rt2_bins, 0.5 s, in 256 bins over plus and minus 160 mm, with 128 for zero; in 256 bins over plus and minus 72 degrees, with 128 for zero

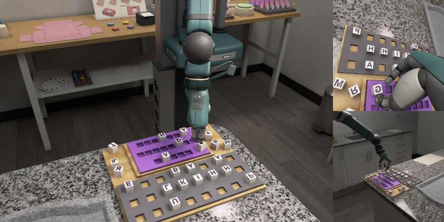R 573 -196 81, -27 21 -94, 81 -48 -34, 15, tips 15 26 124, 15 68 125, 7 44 74. Base. Camera 1143 -484 561, -80 26 -54, 31 95 0

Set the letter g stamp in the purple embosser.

0 128 131 124 96 124 184 215 128 128 128 128 128 128 128 128 128 128 128 128
